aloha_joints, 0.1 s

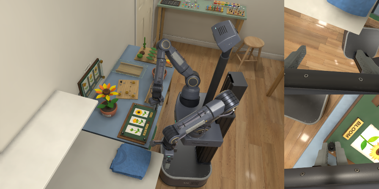R joints 6 45 34 127 -67 46 -35, 329 -82 48, 0 0 -100, 89 46 0, 15. L joints 9 -7 -23 107 -21 69 -27, 282 442 254, 0 0 -100, 0 -100 0, 110. Torso joints 499. Base. Camera 418 1011 1335, 1 -69 -72, -100 -4 2
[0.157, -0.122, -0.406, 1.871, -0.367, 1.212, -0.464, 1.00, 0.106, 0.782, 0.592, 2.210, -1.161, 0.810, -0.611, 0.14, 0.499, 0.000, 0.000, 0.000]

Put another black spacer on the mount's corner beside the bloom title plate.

[0.157, -0.122, -0.406, 1.871, -0.367, 1.212, -0.464, 1.00, 0.093, 0.815, 0.558, 2.210, -1.211, 0.785, -0.575, 0.08, 0.499, 0.000, 0.000, 0.000]
